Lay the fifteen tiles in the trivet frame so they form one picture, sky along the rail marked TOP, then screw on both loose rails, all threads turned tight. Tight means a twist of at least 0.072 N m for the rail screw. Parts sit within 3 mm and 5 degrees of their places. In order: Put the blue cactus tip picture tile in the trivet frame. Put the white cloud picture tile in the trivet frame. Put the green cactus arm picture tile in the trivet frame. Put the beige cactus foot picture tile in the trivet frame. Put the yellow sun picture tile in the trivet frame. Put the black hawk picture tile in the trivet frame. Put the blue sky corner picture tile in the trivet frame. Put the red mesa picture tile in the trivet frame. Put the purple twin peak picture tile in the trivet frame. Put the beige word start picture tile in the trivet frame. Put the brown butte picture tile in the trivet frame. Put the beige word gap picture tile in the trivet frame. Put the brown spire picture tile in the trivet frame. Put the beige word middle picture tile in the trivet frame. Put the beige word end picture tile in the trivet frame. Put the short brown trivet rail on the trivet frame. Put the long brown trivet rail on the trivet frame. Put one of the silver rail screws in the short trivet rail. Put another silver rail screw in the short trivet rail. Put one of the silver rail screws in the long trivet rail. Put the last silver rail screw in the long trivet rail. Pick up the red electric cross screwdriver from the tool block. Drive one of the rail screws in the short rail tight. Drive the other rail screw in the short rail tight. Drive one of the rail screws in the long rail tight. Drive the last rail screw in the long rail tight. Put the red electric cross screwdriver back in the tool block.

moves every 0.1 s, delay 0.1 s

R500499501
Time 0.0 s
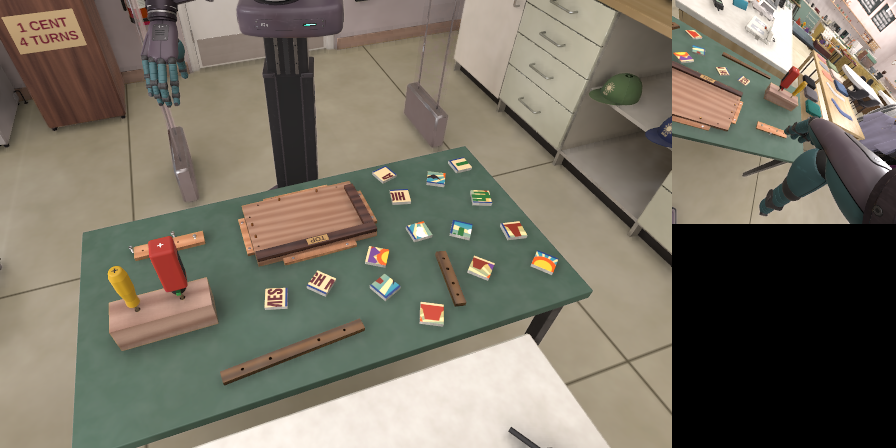C547 R410637485500600500502500400096t515488623i521606624m504606625r487607622l472604602e448514543

hold
Ri501500500r500489501l500498501
Ri502500500m501500500r500458494l502476507
R500500501m502500500r502436467l506446496
Rm502500500r503448447l507438468
Ri501500500r502476454l504461454
Rr501496475l502487462
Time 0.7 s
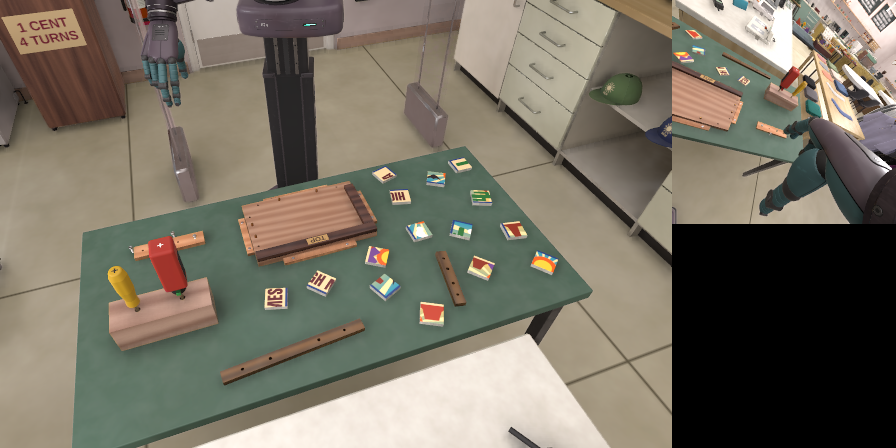C547 R410637485500600500502500400096t515488623i523606624m506606625r490540581l478542588e448514543

Rr500500493l500501483
hold
Rr500500498l501500498 B503503500
B511509500
B523519500
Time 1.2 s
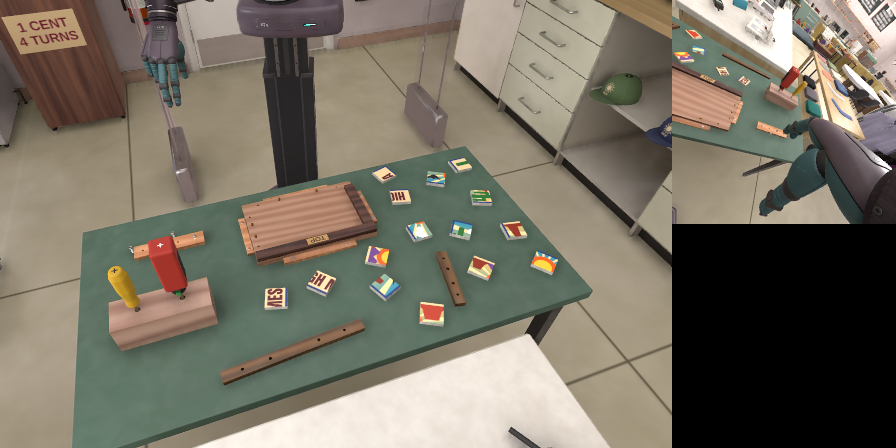C547 R411637485500600500502500400096t515488623i524605624m506606625r490540567l478539561e448514543

B534528500
B542536500
B547540501
B549542501
B548541500
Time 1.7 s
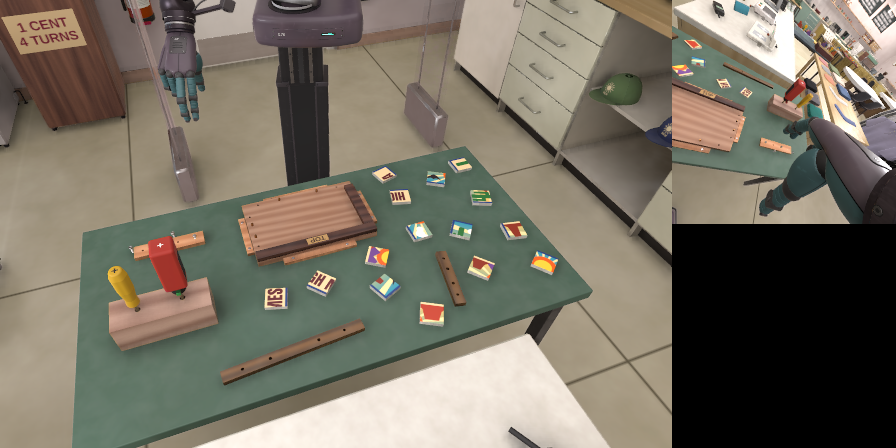C547 R428637465500600500502500400096t515488623i524605624m506606625r490540566l479539560e467514521

B544537500
B538531500
B529524500
B518515500
hold
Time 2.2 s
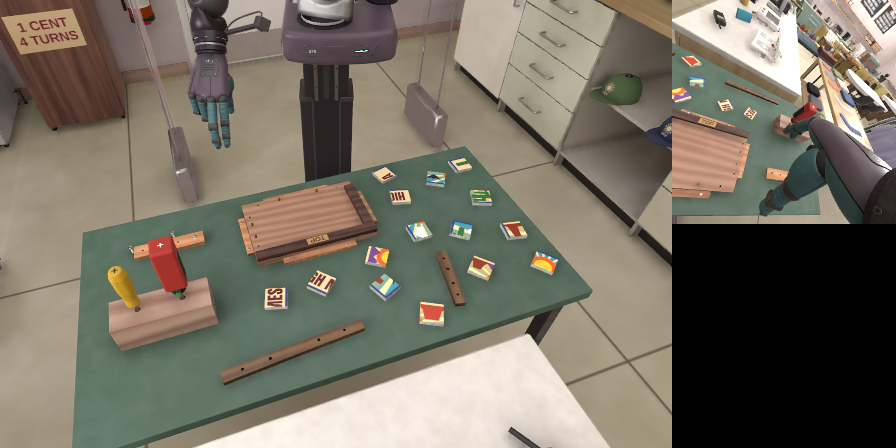C547 R445637446500600500502500400096t515488623i524605624m506606625r490540566l479539560e483514504

hold
hold
hold
hold
hold
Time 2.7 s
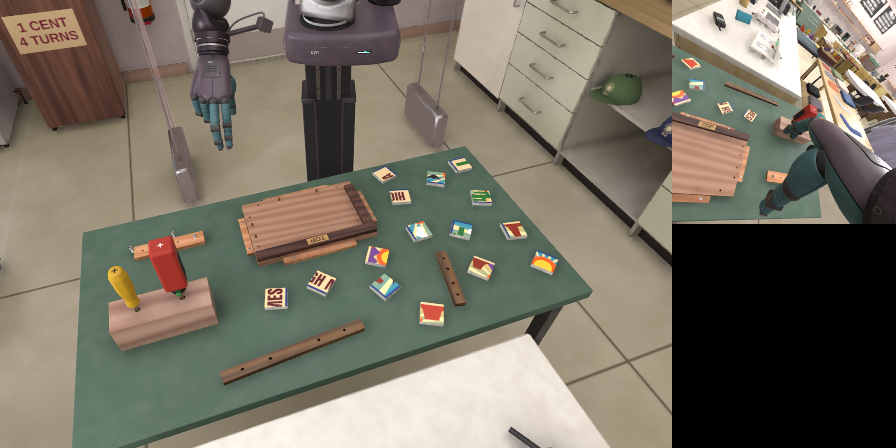C547 R445637446500600500502500400096t515488623i524605624m506606625r490540566l479539560e482514504

hold
hold
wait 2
R500499501
Re502502503
hold
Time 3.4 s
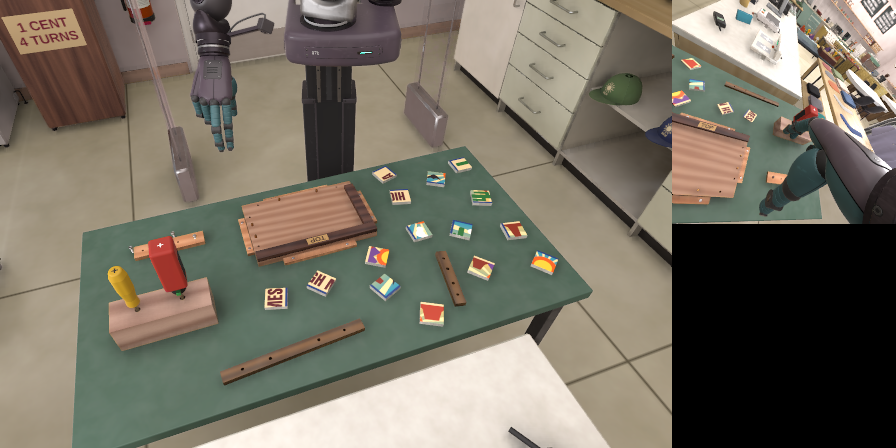C547 R445637445500600500502500400096t515488623i524605624m506606625r490540566l479539560e483514504

Re504505507
Re505506508
Re506508510
Re506509511
Re507510512
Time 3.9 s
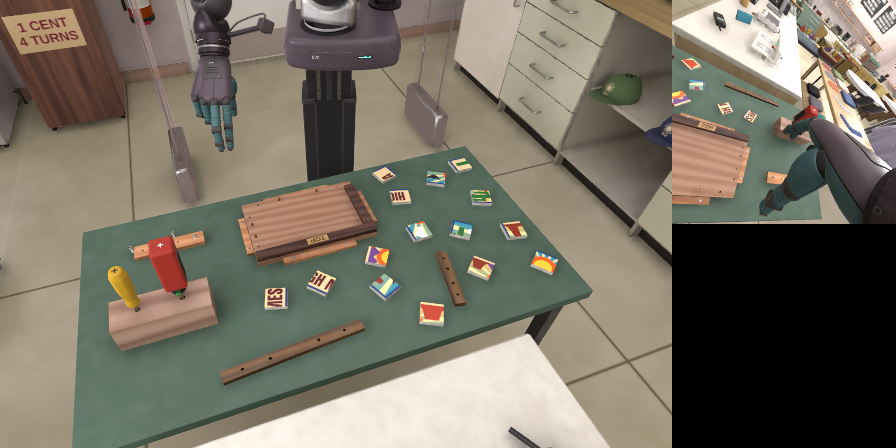C547 R445637445500600500502500400096t515488623i524605624m506606625r490540566l479539560e484517506

Re508511514
R500499501e508513515
Re509515516
Re509516517
Re509518518
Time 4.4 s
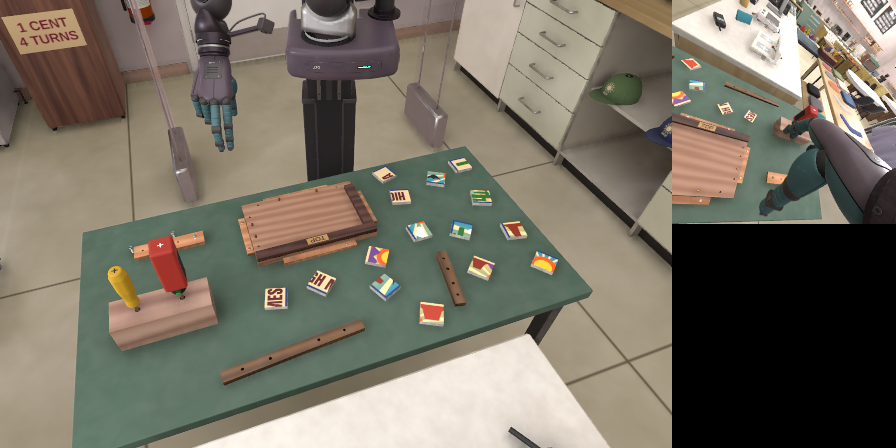C547 R445637445500600500502500400096t515488623i524605624m506606625r490540566l479539560e487522512

Re509519519
R500499501e509521520
Re509523521
Re508524522
Re508525522
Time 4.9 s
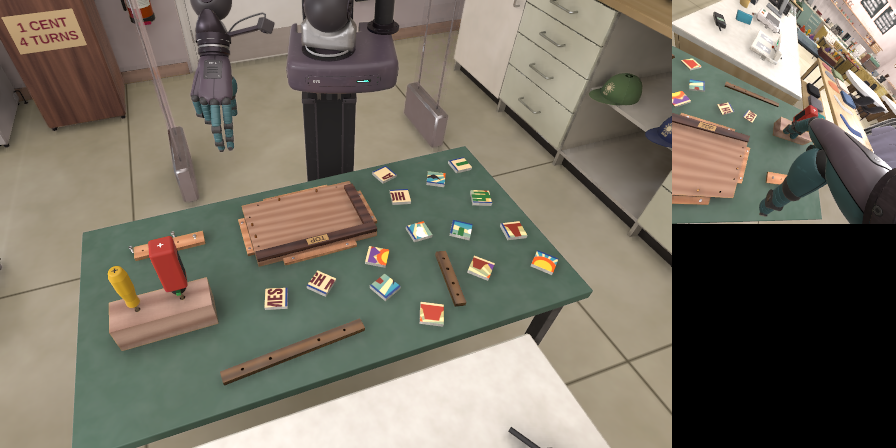C547 R445637445500600500502500400096t515488623i524605624m506606625r490540566l479539560e491530519

Re507526521
R500499501e506527521
Re506527520
Re505527519
Re504527518
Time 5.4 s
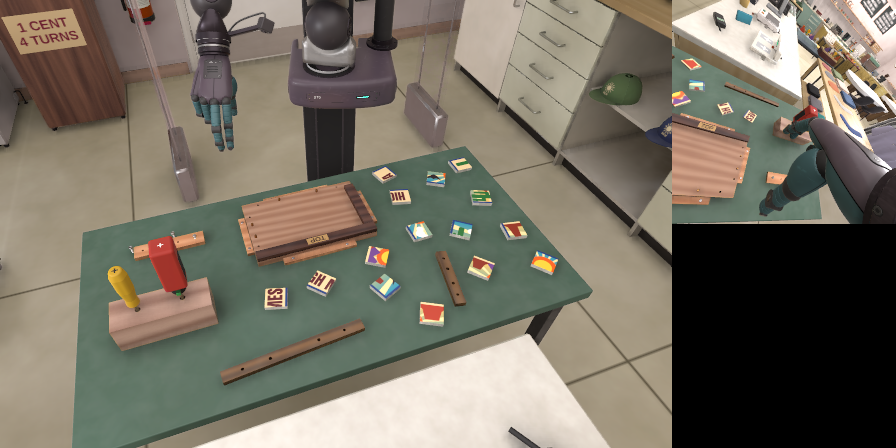C547 R445637445500600500502500400096t515488623i524605624m506606625r490540566l479539560e493540527

Re503527517
Re503528516
Re503529515
Re503529515
Re502529514
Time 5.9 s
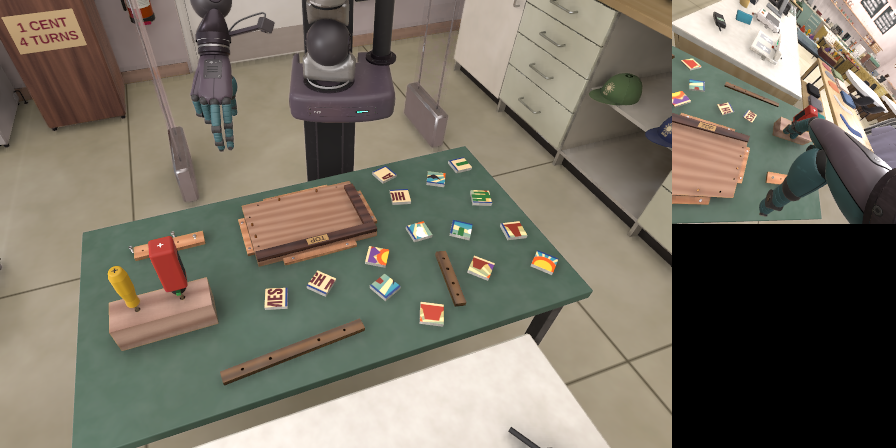C547 R445637445500600500502500400096t515488623i524605624m506606625r490540566l479539560e495550534

Re502529513
Re501529512
Re501529511
Re501529510
Re501529509
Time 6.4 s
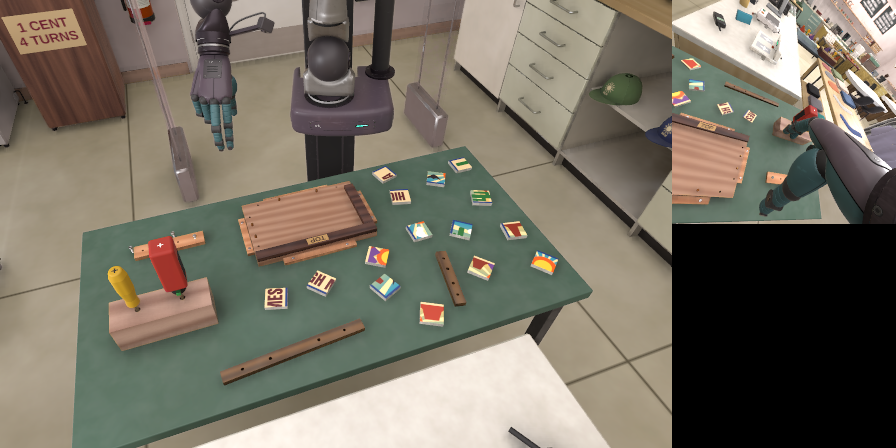C547 R445637445500600500502500400096t515488623i524605624m506606625r490540566l479539560e495559537

Re501529507
Re501529507
Re501529506
Re501529505
Re501529504
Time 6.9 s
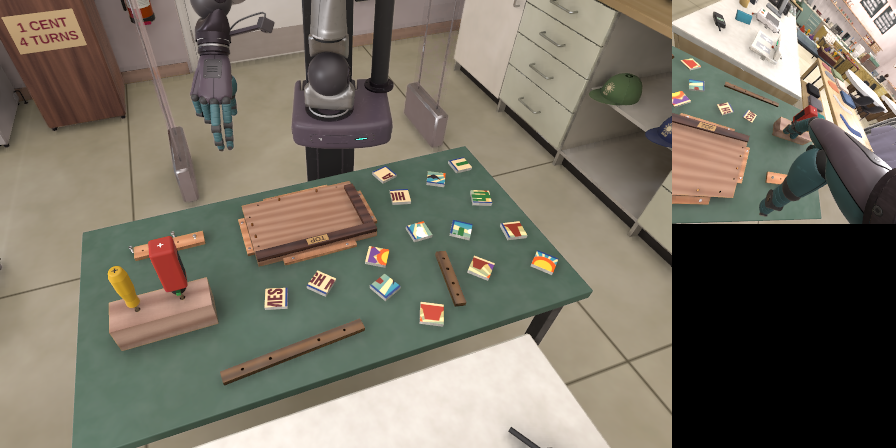C547 R445637445500600500502500400096t515488623i524605624m506606625r490540566l479539560e496570541

R500501501e500529503
Re500529503
Re500526502
Re500523501
Re500520500
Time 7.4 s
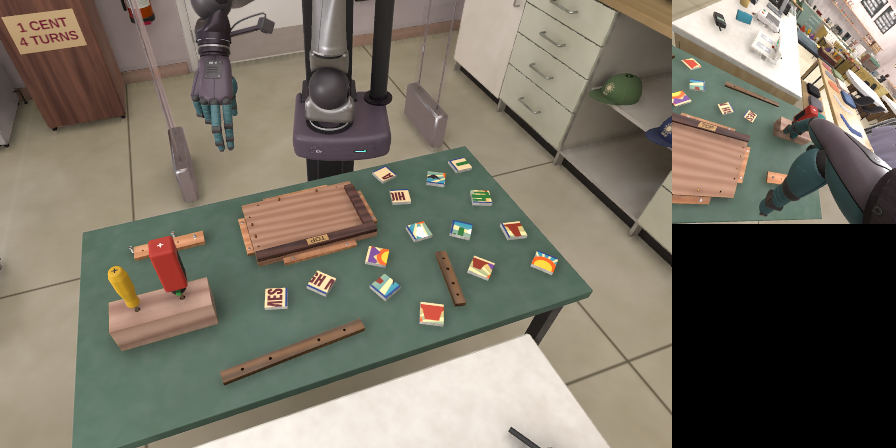C547 R445637445500600500502500400096t515488623i524605624m506606625r490540566l479539560e496581542

Re500517500
Re500515499
Re500513499
hold
Re500509499
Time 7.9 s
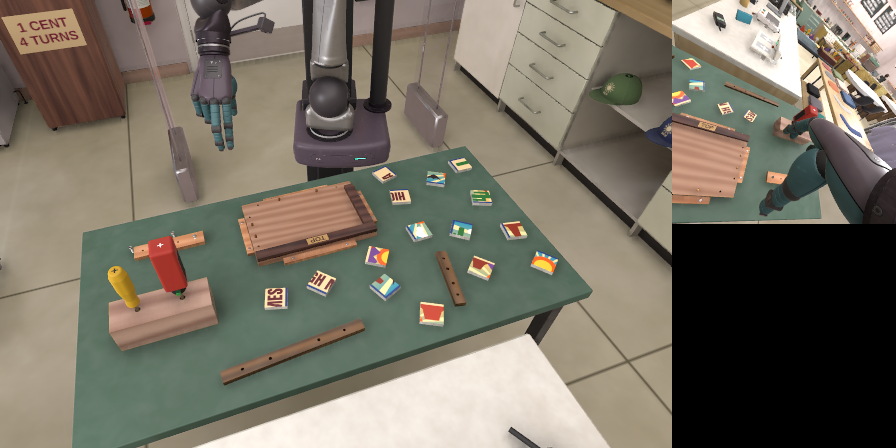C547 R445637445500600500502500400096t515488623i524605624m506606625r490540566l479539560e496588542

hold
hold
hold
hold
R513507500500491500500t500504501i500494501m500495500
R529513499500482500500t500512501i500485501m500488500
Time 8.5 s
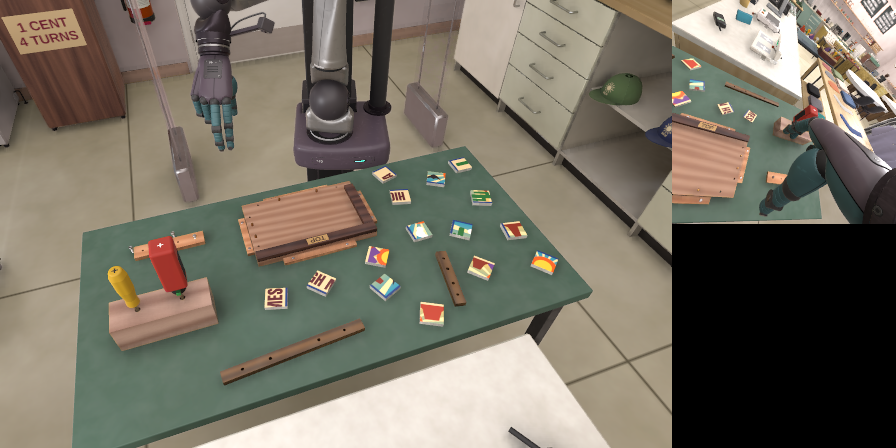C547 R445637445500600500502500400096t515488623i524605624m506606625r490540566l479539560e496590542

R547521498500471500500t500511501i500486501m500488500
R559525498500464500500t500513500i500489500m500488500
R567528498500459500500t500512500i500491500m500488500
R570529497500457500500t500506500i500496500m500490500
R571530497500456499500t500506500i500496500m500495500
